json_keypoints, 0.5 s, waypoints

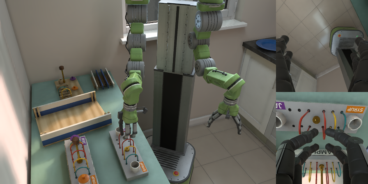R 616 -48 147, 11 -8 -99, 71 71 2, 12, tips 18 -14 147, 18 14 146, -18 14 147, -18 -14 147. L 371 379 127, 0 0 -100, 0 -100 0, 126, tips 18 74 147, 18 -74 147, -18 -74 147, -18 74 147. Base. Camera 1428 335 974, -78 -31 -55, -36 93 -1
{"right": {"points": [602.7, -38.8, 265.7, 604.3, -59.8, 146.5, 626.9, -37.1, 147.1], "thumb": [18.4, -14.1, 146.5], "index": [18.4, 14.0, 146.4], "middle": [-18.4, 14.5, 146.6], "ring": [-18.4, -14.5, 146.6]}, "left": {"points": [371.1, 379.1, 246.6, 370.9, 305.9, 126.6, 370.9, 452.0, 126.5], "thumb": [18.4, 74.0, 146.6], "index": [18.4, -74.1, 146.5], "middle": [-18.4, -74.1, 146.5], "ring": [-18.4, 74.1, 146.5]}, "base": [0.0, 0.0, 0.000]}

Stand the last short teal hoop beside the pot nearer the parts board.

{"right": {"points": [518.0, -196.7, 289.3, 518.7, -218.2, 170.2, 541.9, -196.0, 170.7], "thumb": [18.4, -14.2, 146.5], "index": [18.4, 13.4, 146.4], "middle": [-18.4, 14.6, 146.6], "ring": [-18.4, -14.4, 146.5]}, "left": {"points": [370.6, 378.3, 247.0, 370.5, 305.3, 126.9, 370.6, 451.4, 127.0]}, "base": [-0.2, 0.0, 0.000]}
